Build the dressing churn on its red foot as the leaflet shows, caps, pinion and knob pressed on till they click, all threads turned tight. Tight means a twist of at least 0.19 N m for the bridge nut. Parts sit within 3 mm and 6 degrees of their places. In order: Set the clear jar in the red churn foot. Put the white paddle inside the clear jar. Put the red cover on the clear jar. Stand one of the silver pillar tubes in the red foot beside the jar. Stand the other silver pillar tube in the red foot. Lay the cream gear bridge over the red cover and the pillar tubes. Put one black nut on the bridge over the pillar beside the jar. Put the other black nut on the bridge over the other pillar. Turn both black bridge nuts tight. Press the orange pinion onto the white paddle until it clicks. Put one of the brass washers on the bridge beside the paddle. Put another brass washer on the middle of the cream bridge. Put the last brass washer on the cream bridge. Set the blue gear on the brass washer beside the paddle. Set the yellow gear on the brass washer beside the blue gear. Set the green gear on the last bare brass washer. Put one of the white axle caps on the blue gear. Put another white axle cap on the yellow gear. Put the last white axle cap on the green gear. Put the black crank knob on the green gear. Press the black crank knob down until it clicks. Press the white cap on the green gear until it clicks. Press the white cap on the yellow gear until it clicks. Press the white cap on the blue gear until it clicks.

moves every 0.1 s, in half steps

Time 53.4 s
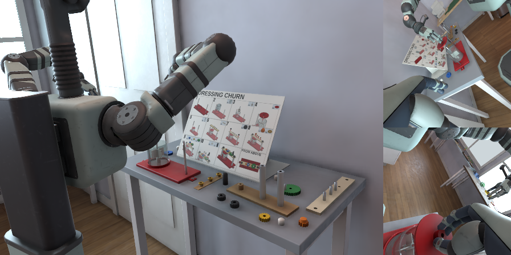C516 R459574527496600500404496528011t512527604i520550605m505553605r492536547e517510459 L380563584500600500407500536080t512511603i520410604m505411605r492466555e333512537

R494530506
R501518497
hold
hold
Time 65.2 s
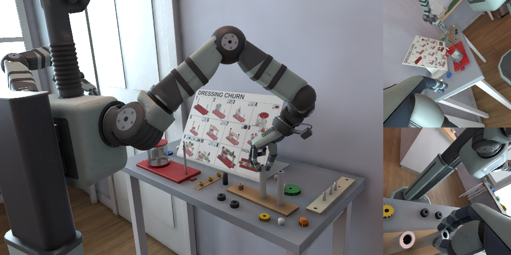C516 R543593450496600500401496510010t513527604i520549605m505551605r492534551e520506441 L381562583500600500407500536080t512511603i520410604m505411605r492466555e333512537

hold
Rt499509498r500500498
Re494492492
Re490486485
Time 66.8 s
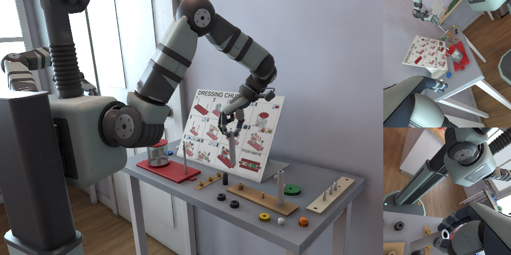C516 R522570470497600500400497498010t512528604i519549605m505551605r492536546e502489435 L380563584500600500407500536080t512511603i520410604m505411605r492466555e333512537

R413458579501486502500
R413458579501488502500
R413460579501488502500
R413458579503486501500
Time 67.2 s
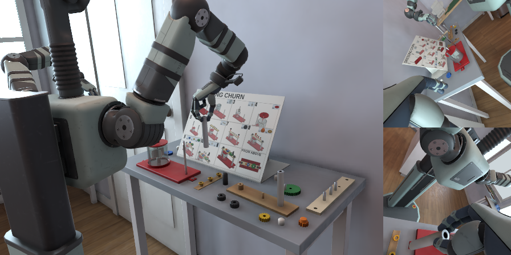C516 R502562488497600499401497488010t512527604i519549604m505551605r492536546e499487436 L381562583500600500407500536080t512511603i520410604m505411605r492466555e333512537

R414460581503486501500
R413464582501486502500
R411470583501486502500
R411476583501486502500
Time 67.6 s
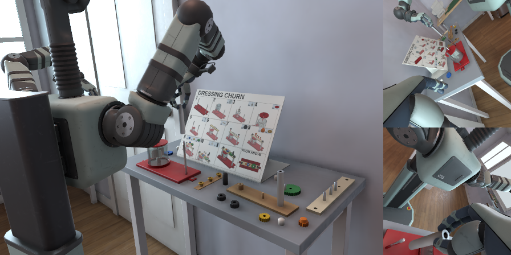C516 R483554506497600499403497477010t512527604i519549604m505551605r492536546e501490444 L381562583500600500407500536080t512511603i520410604m505411605r492466555e333512537

R409478584501486502500
R409480584503486501500t499513496i500497499
R409480584503486501500
R411480583501486502500
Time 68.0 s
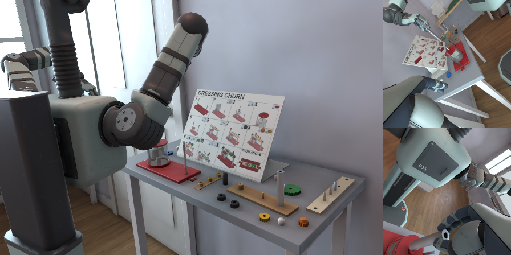C516 R463550525497600499406497467010t511527604i520549604m505551605r492536546e499495463 L380563584500600500407500536080t512511603i520410604m505411605r492466555e333512537

R413482582501486502500
R429498564501488502500e465536574
R448516544503492501500e468526553
R471526522503496501500
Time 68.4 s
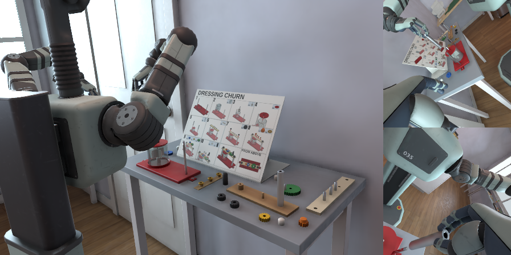C516 R449550537496600499408496460010t511528604i520549604m505551605r492536546e492503479 L380563584500600500407500536080t512511603i520410604m505411605r492466555e333512537

R492532506
R502522499
hold
hold
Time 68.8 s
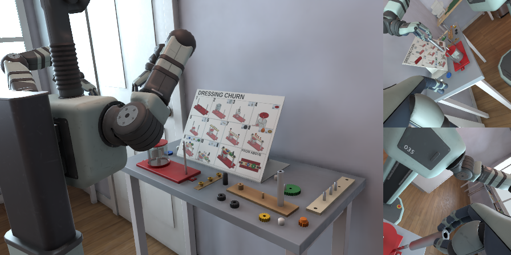C516 R448555539496600499409496460010t511528604i520549604m505551605r492536546e490504481 L381562583500600500407500536080t512511603i520410604m505411605r492466555e333512537

Rt501513496
hold
hold
R501498494
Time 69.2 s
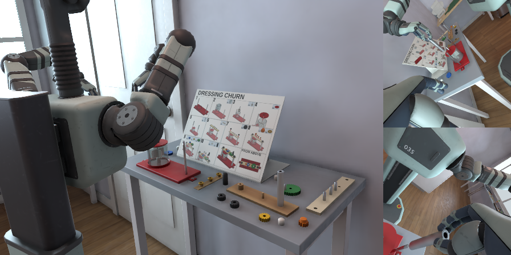C516 R448555539496600500409496460010t512528604i520549604m505551605r492536546e490504481 L380562584500600500407500536080t512511603i520410604m505411605r492466555e333512537

R503498493
hold
hold
hold
R502500496
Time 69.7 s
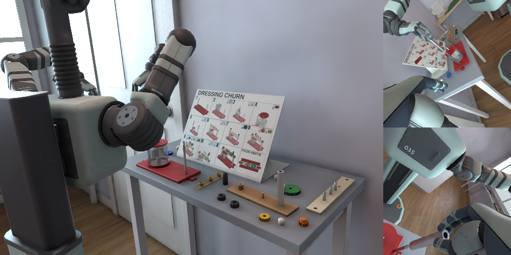C516 R448555538496600500409496460010t512528604i520549604m505551605r492536546e491504481 L380562584500600500407500536080t512511603i520410604m505411605r492466555e333512537

R501506494501500502500
R501508494501500504500
R502510496
R501510497
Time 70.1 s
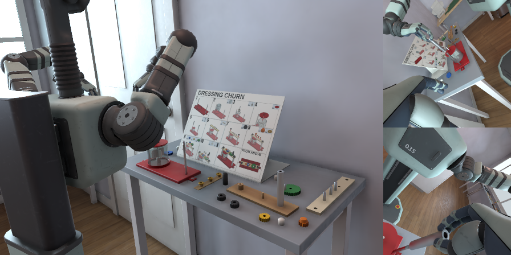C516 R449557538494600500409495460010t512528604i520549604m505551605r492536546e492504481 L380562584500600500407500536080t512511603i520410604m505411605r492466555e333512537

R501510497
R499510496
R499510496
R501508497
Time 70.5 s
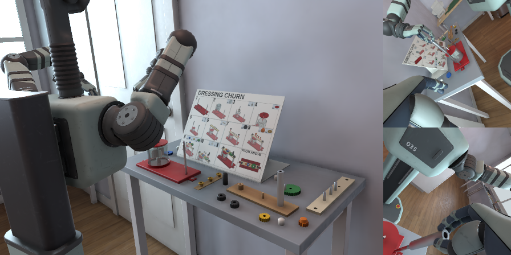C516 R448559538494600500409495460010t512528604i520549604m505551605r492536546e491505481 L380563584500600500407500536080t512511603i520410604m505411605r492466555e333512537

R501506497
R502506496t502513496m500491496
R502506496
R499506496
